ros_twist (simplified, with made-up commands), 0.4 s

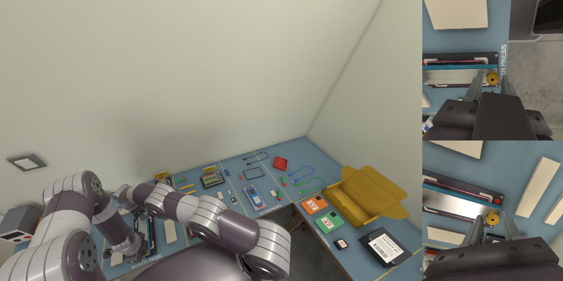R 436 216 54, 0 -1 -100, 88 48 -1, 41. L 262 213 53, 0 -1 -100, -98 20 0, 41. Base. Camera 21 -25 889, 68 -24 -69, -33 -94 0

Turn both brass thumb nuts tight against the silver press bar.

right_twist: {linear: {x: -0.013, y: -0.033, z: 0.098}, angular: {x: 0.00, y: 0.00, z: 0.00}}
right_gripper: {position: 0.051}
left_twist: {linear: {x: 0.007, y: 0.036, z: 0.093}, angular: {x: 0.02, y: -0.01, z: 0.00}}
left_gripper: {position: 0.050}
cmd_vel: {linear: {x: 0.000, y: 0.000}, angular: {z: 0.000}}
